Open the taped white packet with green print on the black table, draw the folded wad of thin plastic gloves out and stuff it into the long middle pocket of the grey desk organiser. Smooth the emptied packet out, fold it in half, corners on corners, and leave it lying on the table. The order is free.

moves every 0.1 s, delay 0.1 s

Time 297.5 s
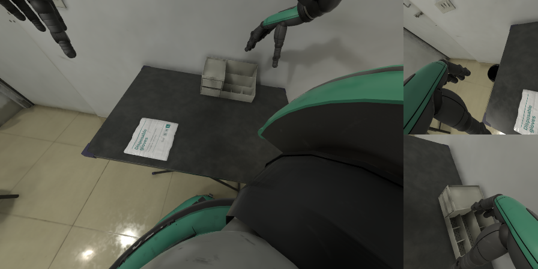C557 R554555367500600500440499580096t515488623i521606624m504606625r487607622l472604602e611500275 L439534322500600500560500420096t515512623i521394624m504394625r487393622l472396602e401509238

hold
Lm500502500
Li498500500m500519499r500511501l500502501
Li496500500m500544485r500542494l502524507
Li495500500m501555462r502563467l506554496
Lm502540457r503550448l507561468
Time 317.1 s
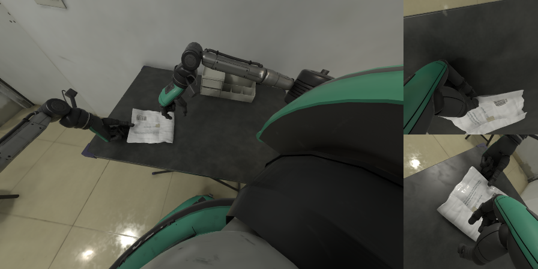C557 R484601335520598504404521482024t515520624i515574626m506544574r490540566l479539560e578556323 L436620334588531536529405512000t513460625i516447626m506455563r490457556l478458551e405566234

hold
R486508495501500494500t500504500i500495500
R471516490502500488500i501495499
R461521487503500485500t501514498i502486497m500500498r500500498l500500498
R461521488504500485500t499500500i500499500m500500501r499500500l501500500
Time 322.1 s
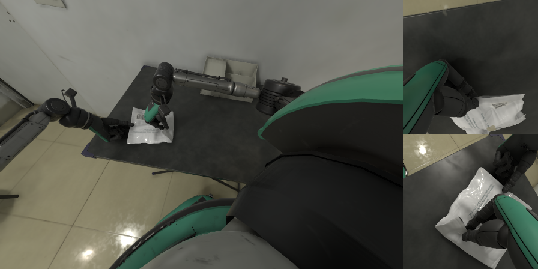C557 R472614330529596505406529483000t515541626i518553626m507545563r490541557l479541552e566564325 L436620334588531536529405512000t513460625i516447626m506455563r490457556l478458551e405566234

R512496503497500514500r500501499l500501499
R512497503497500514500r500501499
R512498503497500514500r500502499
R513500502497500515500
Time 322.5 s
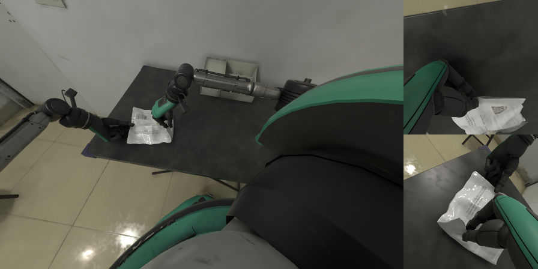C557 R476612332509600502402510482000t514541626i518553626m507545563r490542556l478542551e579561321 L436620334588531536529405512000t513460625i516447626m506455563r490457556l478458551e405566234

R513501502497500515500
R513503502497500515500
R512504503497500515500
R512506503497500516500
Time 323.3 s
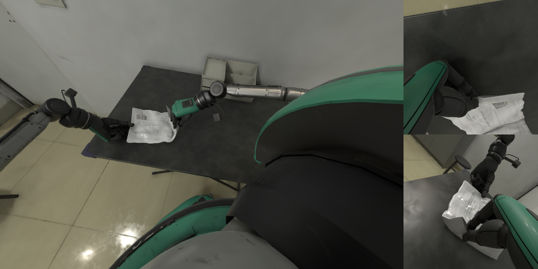C557 R484616333466594493408465483000t514541626i518553626m507545563r490543556l478542551e596553311 L436620334588531536529405512000t513460625i516447626m506455563r490457556l478458551e405566234

R510512501497500518500
R506508501499500512500
R502503500
hold
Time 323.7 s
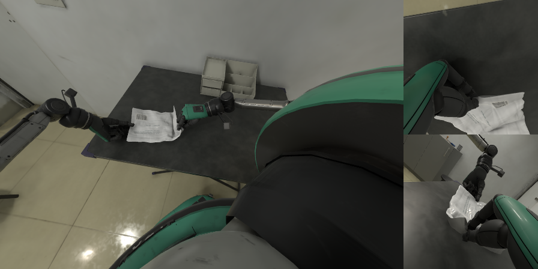C557 R487619334448585491416447485000t514541626i518553626m507545563r490543556l478542551e598559307 L436620334588531536529405512000t513460625i516447626m506455563r490457556l478458551e405566234

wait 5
R500499499
hold
hold
hold
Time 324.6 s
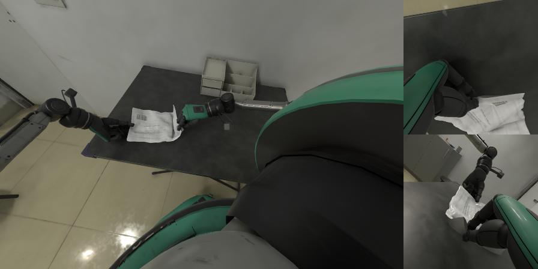C557 R487619334448585491416447484000t514542626i518553626m507545563r490543556l478542551e598558307 L436620334588531536529405512000t513460625i516447626m506455563r490457556l478458551e405566234

R500499500t503520493i502481492
R501498500t502510497i500491497m500499502r500499502l500499501 L500499500
R502496501t502489500i498513501m500500504r500496504l501497503e502501497 L501495500499500501500
R504495501t503473500i499527501m500499508r500498508l501498507e503501496 L503488500498500503500
R508493501t502468498i498532499r500499505l501499505e505499494 L506477501497500507500
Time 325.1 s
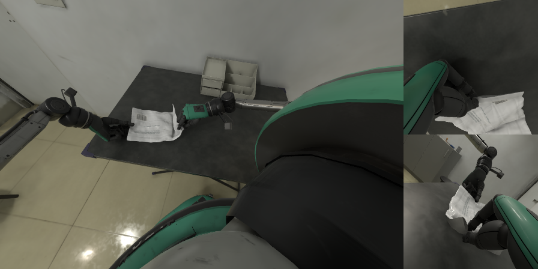C557 R488618334448585491416447484007t515532626i516564627m507545567r490540560l479539554e599559306 L437618334587533536530406513000t513460625i516447626m506455563r490457556l478458551e405565234

R512491502t500476498i499522498m500500503r500500503l500500503e507495494 L509468501496500511500
R515490503m500500504r500500502l500500502e509492493 L512458502495500513500
R517490504500500499500r500500502e509491494 L514456502494500513500
R517489506500500497500t500499500r500500502l500500502e508489496 L517456504495500512500
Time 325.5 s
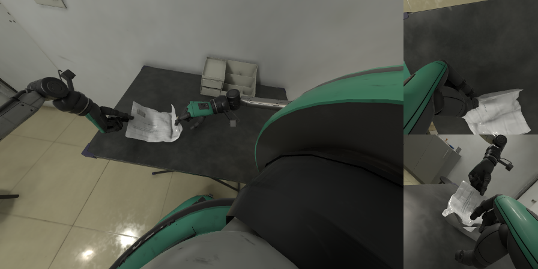C557 R493614335448585491416448484041t515508624i515585625m507544573r490540564l478539558e602556303 L441604335580549534545413519000t513460625i516447626m506455563r490457556l478458551e402556238

R517489509500500495500e507488497 L519460504495500511500
R517488510501500494500r500500501e506487498 L521462504496500510500
R517488511501500493500e505487499 L522463504496501509500
R517489510501499492500 L523466504496501508500
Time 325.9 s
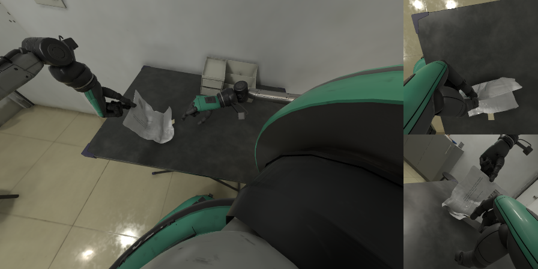C557 R501610339455589492412455484042t515508624i515586625m507544574r490540566l478539560e605551302 L448589336572562530557422523000t513460625i516447626m506455563r490457556l478458551e405546245

R517489511501500492500 L524467505497500507500
R517489511502500493500 L527471505498500505500
R516490511501500493500 L529473505498500504500
R511493507 L531475505498500503500e519481517
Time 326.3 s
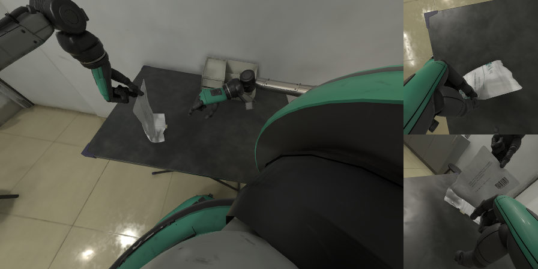C557 R508606344464593494408464483042t515508624i515586625m507544574r490540566l478539560e606547301 L458577338567569528564427526000t513460625i516447626m506455563r490457556l478458551e411539253

L531476506499500503500
L531478506
L530479506500500502500
L520486503
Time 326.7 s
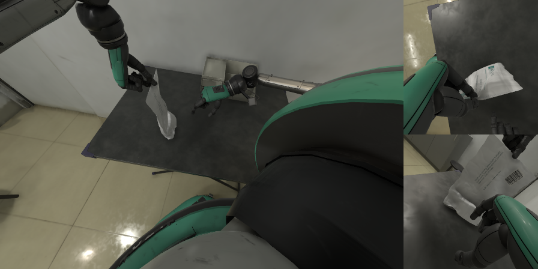C557 R509606345466594493408465483042t515508624i515586625m507544574r490540566l478539560e606546301 L471568340565571527566430527000t513460625i516447626m506455563r490457556l478458551e420532259

L508494501
hold
hold
hold
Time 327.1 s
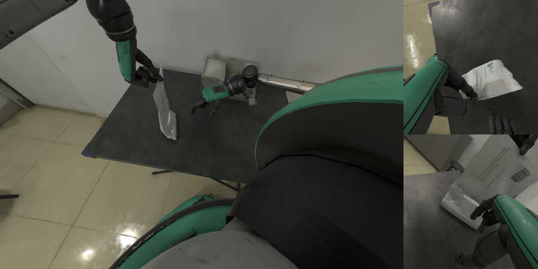C557 R509606345466594493408465483042t515508624i515586625m507544574r490540566l478539560e607546301 L473567341564572527567430527000t513460625i516447626m506455563r490457556l478458551e421531260

hold
hold
hold
hold
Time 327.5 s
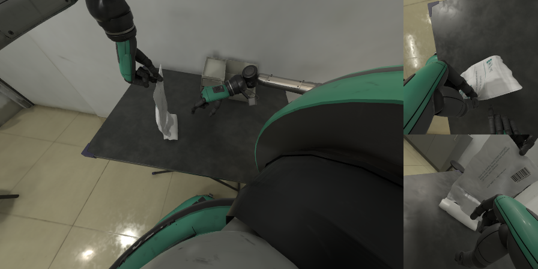C557 R509606345466594493408465483042t515508624i515586625m507544574r490540566l478539560e606546301 L473567341564572527566430527000t513460625i516447626m506455563r490457556l478458551e421532260

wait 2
R485501498501500495500t500497500i500503500 L479501496
R471503497502501490500 L458503492500500499500
R462503497503501487500e464430550 L444506490
R462504497503502487500e453436544 L445509489500500498500e470506476
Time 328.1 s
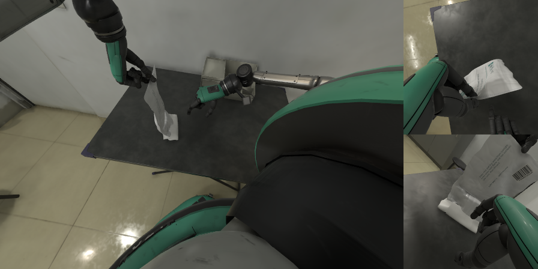C557 R502606344474596495405473483045t515506624i515588625m507544574r490540566l478539560e598530313 L462568339565571527566430527000t513460625i516447626m506455563r490457556l478458551e413534255

R462506495503502487500e448453537 L447512488500500498500e472506476
R463504495503502488500e444462530 L450513488501500498500e475507475
R464507495502501490500 L451518488501500498500e478511476
R465510496502501491500 L453517489
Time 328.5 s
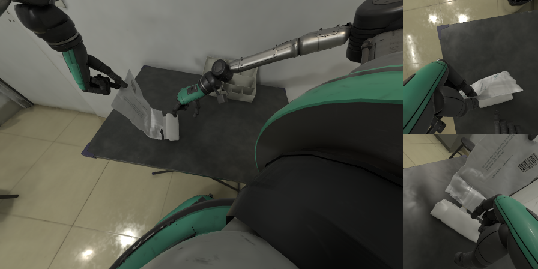C557 R488609342492600498402491484046t515505624i515588625m507544574r490540566l478539560e577514327 L442573334567569528564428527000t513460625i516447626m506455563r490457556l478458551e403537245

R470517496502501493500 L469513493500500499500
R476520497 L488505497
R484520497500500499500
R491520498500500500500 L502499500
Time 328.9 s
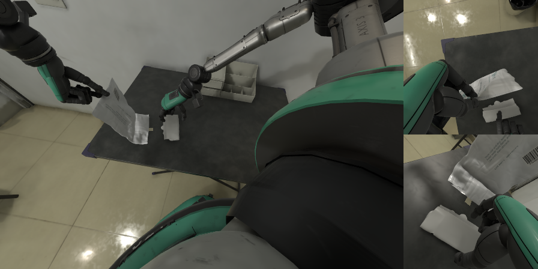C557 R477616341500600500401500485046t515505624i515588625m507544574r490540566l478539560e561513332 L431577332568568528563427526000t513460625i516447626m506455563r490457556l478458551e401539242

R496517499
R497515499
R499509500
hold
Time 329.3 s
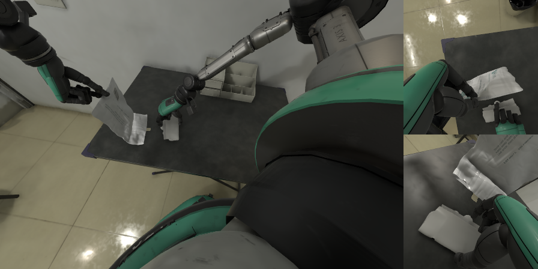C557 R475623340500600500401500485046t515505624i515588625m507544574r490540566l478539560e557517333 L431577332568568528563427526000t513460625i516447626m506455563r490457556l478458551e400539242

hold
hold
hold
hold
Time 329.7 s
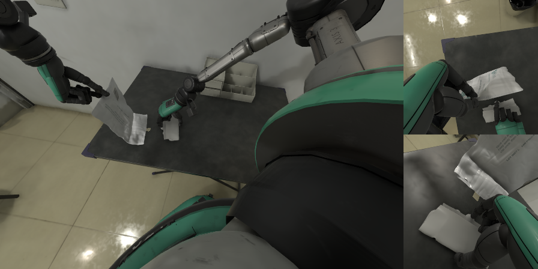C557 R475623340500600500401500485046t515505624i515588625m507544574r490540566l478539560e557517333 L431577332568568528563427526000t513460625i516447626m506455563r490457556l478458551e400539242

Rt500503500i500496500
Rt500505500i500494500
R500499500i500494500
Rt500504500i500494500
Rt500504500i500495500
Rt500504500i500495500
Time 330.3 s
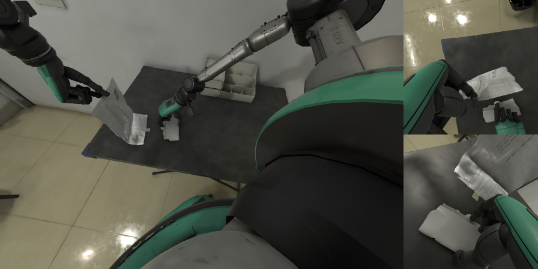C557 R475623340500600500401500485037t515511624i515581625m507544574r490540566l478539560e557517333 L431577332568568528563427526000t513460625i516447626m506455563r490457556l478458551e400539242

Ri500495500
Rt500504500i500495500
Rt500504500i500495500
Rt500504500i500495500
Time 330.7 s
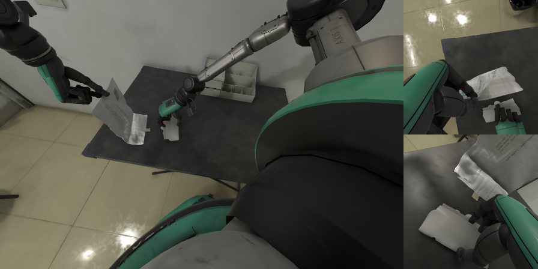C557 R475623340500600500401500485029t515515624i515575625m507544574r490540566l478539560e557517333 L431577332568568528563427526000t513460625i516447626m506455563r490457556l478458551e400539242

Rt500504500i500495500
Rt500504500i500495500
Rt500504500i500495500
Rt500505500i500495500
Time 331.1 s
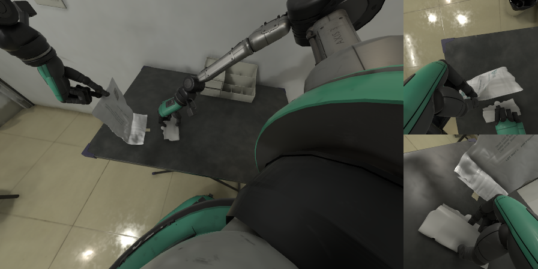C557 R475623340500600500401500485022t515519624i515569625m507544574r490540566l478539560e557517333 L431577332568568528563427526000t513460625i516447626m506455563r490457556l478458551e400539242

Rt500505500i500495500
Rt500505500i501495500
Rt500505500i501494500
Rt500505500i501494500
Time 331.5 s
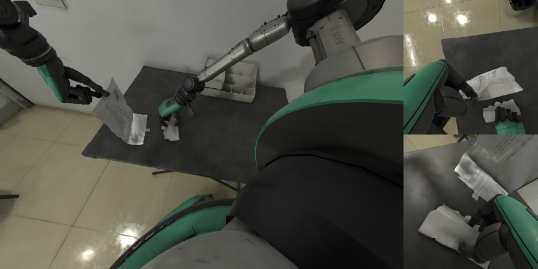C557 R475623340500600500401500485015t515524625i515564626m507544574r490540566l478539560e557517333 L431577332568568528563427526000t513460625i516447626m506455563r490457556l478458551e400539242

Rt500505500i500494500
Rt500506500i500494500
Rt500506500i501493500
Rt500507499i501492499
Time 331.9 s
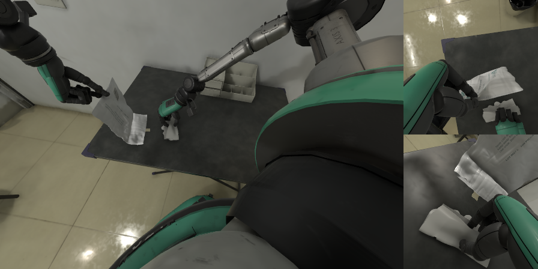C557 R475623340500600500401500485008t515528625i516559626m507544574r490540566l478539560e557517333 L431577332568568528563427526000t513460625i516447626m506455563r490457556l478458551e400539242

Rt500508499i501491498
Rt500506499i501491498
Rt500508498
Rt501517495i503483494m500500498r500500498l501500498
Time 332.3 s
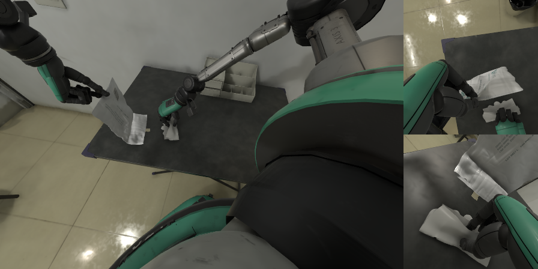C557 R475623340500600500401500485004t515530625i516555626m507544574r490540566l478539560e557517333 L431577332568568528563427526000t513460625i516447626m506455563r490457556l478458551e400539242

Rt503525491i505475489m500500497r500500497
Rt503526491i505473488m500500497r500500497l501500497
Ri505474488m500500497r500500497
Rm500500497r500500497l501500497
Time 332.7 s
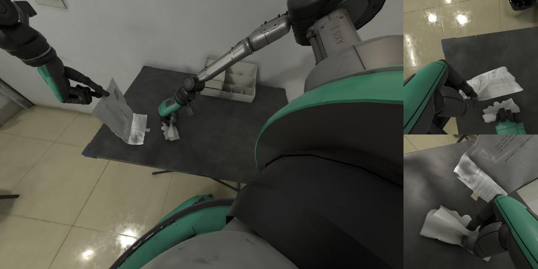C557 R475622340500600500401500485000t514535624i516553626m507544571r490540563l479539557e557517333 L431577332568568528563427526000t513460625i516447626m506455563r490457556l478458551e400539242

Ri505474488m500500497r500500497
Rm500500497r500500497l500500498
Rm500500497r500501497l500500498
Rm500500497l500500498
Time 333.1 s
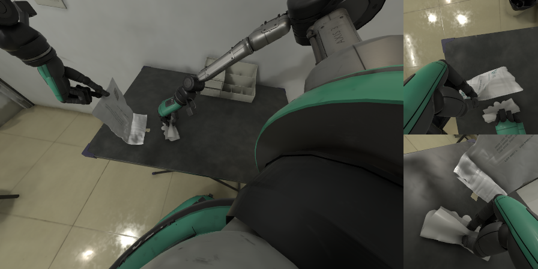C557 R475622340500600500401500485000t514535624i516553626m507544567r490540559l479539554e557517333 L431577332568568528563427526000t513460625i516447626m506455563r490457556l478458551e400539242

Rm500500497r500501498l500501498
hold
Rm500501498r499501499l500501499
Rl500501499
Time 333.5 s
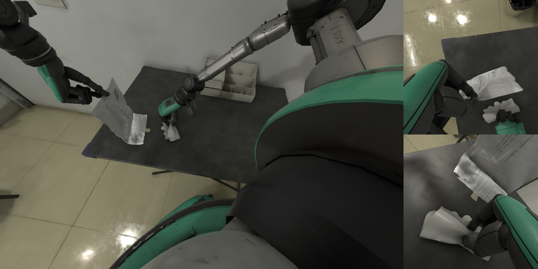C557 R475622340500600500401500485000t514535624i516552626m507544563r490541557l479540552e557517333 L431577332568568528563427526000t513460625i516447626m506455563r490457556l478458551e400539242

R501502500r500501499
Rr500501499l500501499
Rr500501499
hold
hold
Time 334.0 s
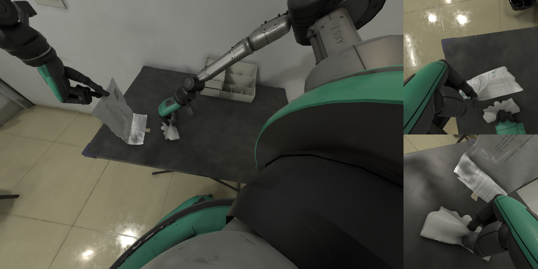C557 R475622340500600500401500485000t514535624i517551626m507545562r490543556l478542551e557516333 L431577332568568528563427526000t513460625i516447626m506455563r490457556l478458551e400539242

Rr500501500
hold
hold
R500502500
hold
hold
R501501500
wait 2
R500502500
hold
Rt504523491
hold
R505500501
R513497502
R520492503500501500500
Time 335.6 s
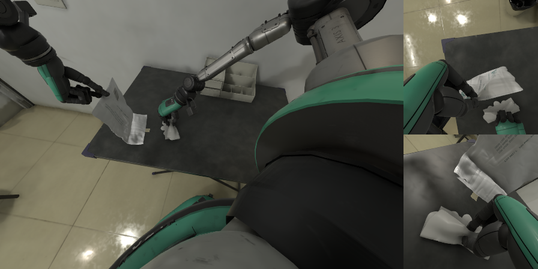C557 R476622340500600500401500485000t514535624i517551625m507545562r490543556l478542551e560516333 L431577332568568528563427526000t513460625i516447626m506455563r490457556l478458551e400539242

R523487503500502500500
R522480503500504500500
R521474503500507500500 L500499499
R520468503500510500500
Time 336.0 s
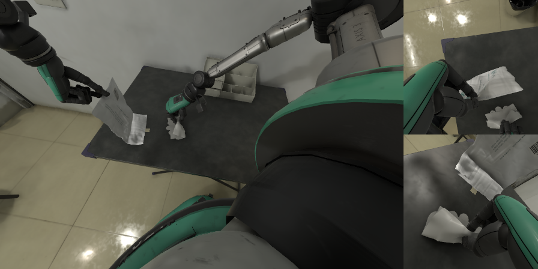C557 R484616342500600500401500489000t514535624i517551625m507545562r490543556l478542551e569511329 L431577332568568528563427526000t513460625i516447626m506455563r490457556l478458551e400539242

R520463503500512500500
R521460503500513499500
R521459504500514499500
R517467503500511499500
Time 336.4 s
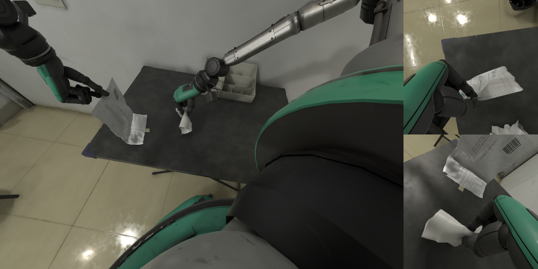C557 R493601343499600500400499505000t514535624i517551625m507545562r490543556l478542551e578497319 L431577332568568528563427526000t513460625i516447626m506455563r490457556l478458551e400539242

R509482501t504523491
hold
R500500501
hold
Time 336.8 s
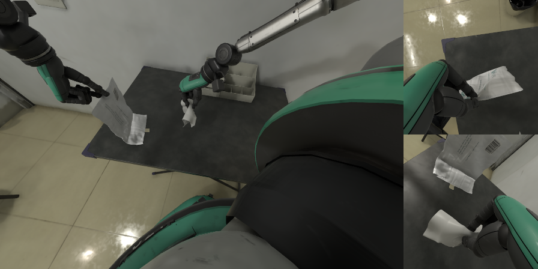C557 R496595343500600500401500513000t514535624i517551625m507545562r490543556l478542551e580494316 L431577332568568528563427526000t513460625i516447626m506455563r490457556l478458551e400539242

hold
hold
R500499500500501500500
hold
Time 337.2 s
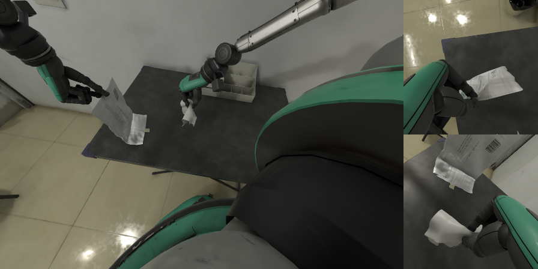C557 R496595343500600500401500513000t514535624i517551625m507545562r490543556l478542551e579494316 L431577332568568528563427526000t513460625i516447626m506455563r490457556l478458551e400539242

hold
hold
hold
hold
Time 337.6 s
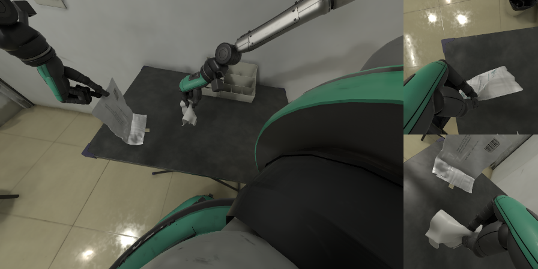C557 R496595343500600500401500513000t514535624i517551625m507545562r490543556l478542551e579493316 L431577332568568528563427526000t513460625i516447626m506455563r490457556l478458551e400539242

hold
hold
hold
hold
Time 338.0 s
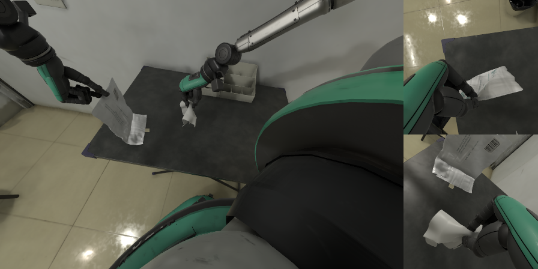C557 R496595343500600500401500513000t514535624i517551625m507545562r490543556l478542551e579493316 L431577332568568528563427526000t513460625i516447626m506455563r490457556l478458551e400539242

hold
hold
hold
hold
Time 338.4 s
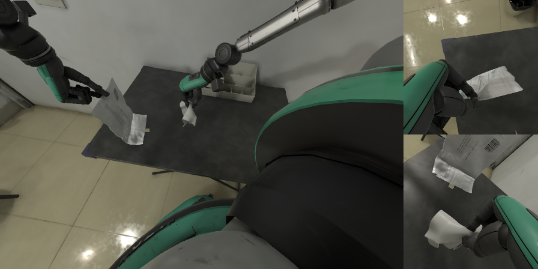C557 R496595343500600500401500513000t514535624i517551625m507545562r490543556l478542551e579493316 L431577332568568528563427526000t513460625i516447626m506455563r490457556l478458551e400539242

hold
hold
hold
hold
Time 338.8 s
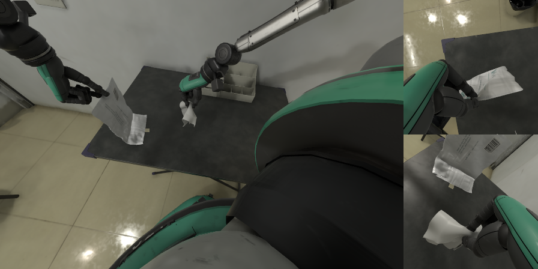C557 R496595343500600500401500513000t514535624i517551625m507545562r490543556l478542551e579493316 L431577332568568528563427526000t513460625i516447626m506455563r490457556l478458551e400539242

hold
hold
hold
hold
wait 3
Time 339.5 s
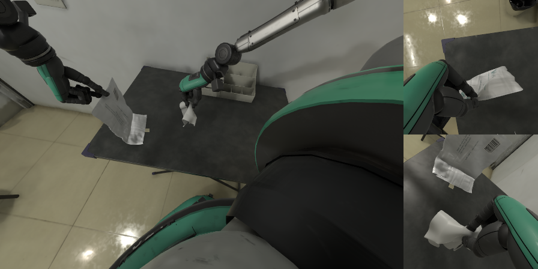C557 R496595343500600500401500513000t514535624i517551625m507545562r490543556l478542551e579493316 L431577332568568528563427526000t513460625i516447626m506455563r490457556l478458551e400539242

hold
hold
hold
Re504505500
R500500499e509510501
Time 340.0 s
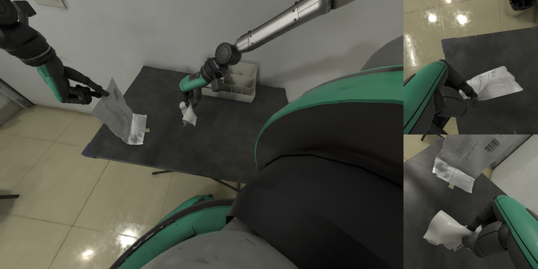C557 R496595343500600500401500513000t514535624i517551625m507545562r490543556l478542551e579493316 L431577332568568528563427526000t513460625i516447626m506455563r490457556l478458551e400539242

Re514516501
Re516519501
Re518525501
Re519529501
